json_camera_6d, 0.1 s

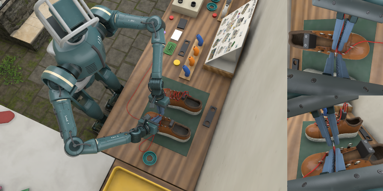R 86 129 1354, 62 -35 70, 79 30 -54, 5. L 100 94 1354, 17 73 66, -78 -31 54, 8. Base. Camera 1392, -2 -43 -90
{"right": {"position": [0.086, 0.129, 1.354], "rotation": [0.024, -0.885, -0.465, 0.787, 0.304, -0.537], "gripper": 0.005}, "left": {"position": [0.100, 0.094, 1.354], "rotation": [-0.597, 0.610, -0.520, -0.784, -0.307, 0.540], "gripper": 0.008}, "base": [0.000, 0.000, 0.000]}

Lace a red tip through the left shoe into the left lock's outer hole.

{"right": {"position": [0.086, 0.129, 1.354], "rotation": [0.027, -0.885, -0.464, 0.787, 0.305, -0.536], "gripper": 0.000}, "left": {"position": [0.100, 0.092, 1.353], "rotation": [-0.596, 0.611, -0.521, -0.784, -0.306, 0.540], "gripper": 0.009}, "base": [0.000, 0.000, 0.000]}
